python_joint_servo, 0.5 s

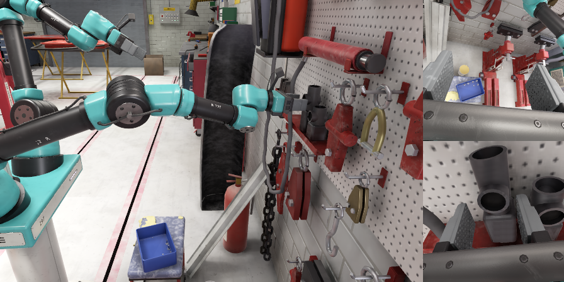R joints -11 67 48 -152 23 -46, 995 -17 1117, 100 3 -7, 3 -100 0, 55. L joints -11 -18 142 -88 3 -93, 434 223 1251, 82 -29 -50, -17 -94 29, 94. Camera 610 -940 1387, 9 91 -40, 100 -9 1
right.servo_j([-0.193, 1.177, 0.834, -2.645, 0.404, -0.802])
right.gripper.move(0.055)
left.servo_j([-0.197, -0.306, 2.483, -1.541, 0.056, -1.630])
left.gripper.move(0.094)

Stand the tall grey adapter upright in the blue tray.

right.servo_j([-0.200, 1.391, 0.417, -2.249, 0.241, -1.218])
